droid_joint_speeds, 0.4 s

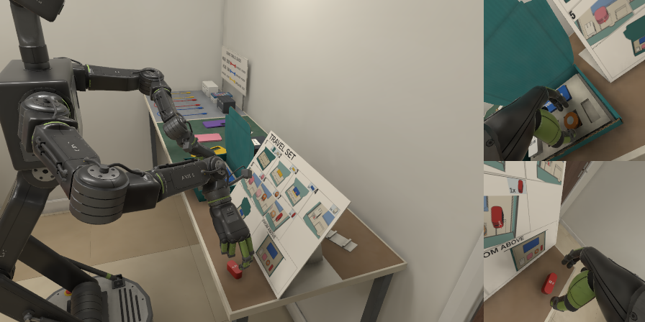R joints 74 73 -89 104 47 -91 112, 439 -480 70, -1 0 -100, 23 -97 0, 68, tips 15 5 124, 24 88 125, 6 88 125, -10 41 66, -22 39 60. L joints 84 9 -106 95 44 -75 97, 492 -49 47, 0 1 -100, -100 3 0, 45, tips 15 -17 124, 24 -76 125, 6 -77 125, -10 -40 65, -21 -39 59. Torso joints 460. Base. Camera 181 -1074 680, 36 81 -47, 93 -37 6

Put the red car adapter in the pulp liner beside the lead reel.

[0.00, 0.00, 0.00, 0.00, 0.00, 0.00, 0.01, 0.29, 0.000, 0.000, 0.000, 0.000, 0.000, 0.000, 0.000, 0.000, 0.000, 0.000, 0.000, 0.000, 0.000, 0.000, 0.000, 0.30, 0.52, 0.11, 0.68, 0.20, -0.25, 0.06, 0.53, 0.000, 0.000, 0.000, 0.000, 0.000, 0.000, 0.000, 0.000, 0.000, 0.000, 0.000, 0.000, 0.000, 0.000, 0.000, 0.003, 0.000, 0.000, 0.000]
